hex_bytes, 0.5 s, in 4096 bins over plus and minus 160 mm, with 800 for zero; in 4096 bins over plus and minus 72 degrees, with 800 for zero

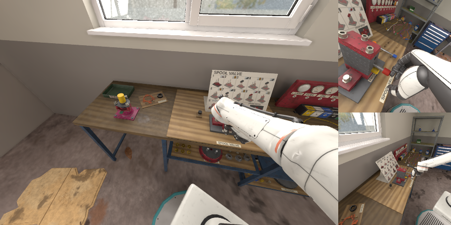R 363 559 362, 3 98 21, 99 -1 -14, 27, tips 21 42 177, 33 90 177, 9 91 178, -14 57 94, -30 55 85. Base. Camera 687, 0 73 69, 100 0 0

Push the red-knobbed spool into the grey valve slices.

9B681D865800800800CB6800800800800800800800800800800800800800800800800800800
